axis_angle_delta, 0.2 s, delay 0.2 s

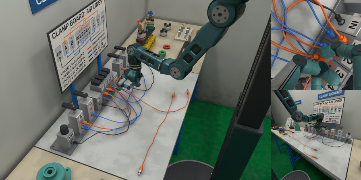R 525 -18 89, 47 37 -80, 85 6 53, 24, tips 0 29 103, 14 8 136, -14 8 136. Base. Camera 29 923 973, 31 -71 -64, -92 -40 0

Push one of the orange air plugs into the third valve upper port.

position: 2.8 -2.0 -0.7; rotation: 0.07 0.56 -0.83 12.0; gripper: 0.9; thumb: 0.0 0.0 0.0; index: -0.7 -0.4 -0.4; middle: 0.7 -0.5 -0.5
base: 0.0 0.0 0.0
